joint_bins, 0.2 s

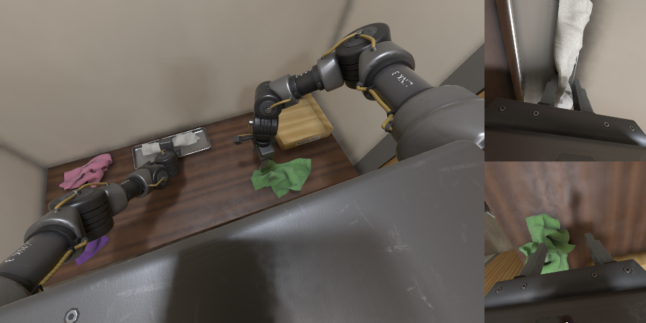R joints 74 27 -118 94 -55 -17 66, 456 -217 101, 0 1 -100, 100 -1 0, 70. L joints 44 6 -99 42 14 -36 -5, 678 109 33, 81 -1 -58, 58 -10 81, 26. Torso joints 944. Base. Camera 110 -22 820, 43 -16 -89, -34 -94 0

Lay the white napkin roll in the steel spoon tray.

128 128 128 128 128 128 128 162 128 128 128 128 128 128 128 60 128 128 128 128
